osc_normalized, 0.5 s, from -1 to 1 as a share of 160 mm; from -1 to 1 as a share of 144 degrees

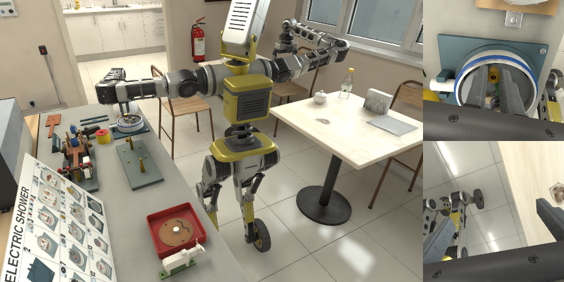R 288 -404 241, 0 0 -100, 0 -100 0, 110. L 353 472 68, 0 0 -100, -2 -100 0, 17. Base. Camera -966 480 697, 79 -29 -54, -34 -94 -1

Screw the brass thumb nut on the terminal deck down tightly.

[0.000, 0.000, 0.000, 0.000, 0.000, 0.000, -1.00, 0.000, 0.000, 0.000, 0.000, 0.000, -0.130, 1.00, 0.000, 0.000, 0.000]
